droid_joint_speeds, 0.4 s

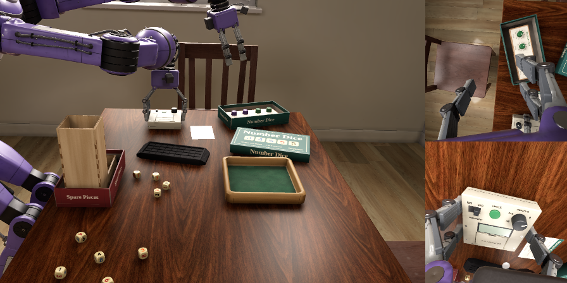R joints 113 33 -78 84 80 -97 -11, 590 46 19, -1 -23 -97, 100 -4 0, 109. L joints 129 53 -81 58 87 -83 -131, 823 158 215, 27 7 -96, 24 -97 0, 80. Torso joints 306. Camera 626 -1226 532, 9 90 -43, 100 -9 4

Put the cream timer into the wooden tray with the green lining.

[0.16, 0.10, 0.09, 0.09, 0.15, -0.14, -0.04, 0.30, -0.01, 0.00, 0.00, 0.00, 0.00, 0.01, 0.00, 0.37, 0.004]
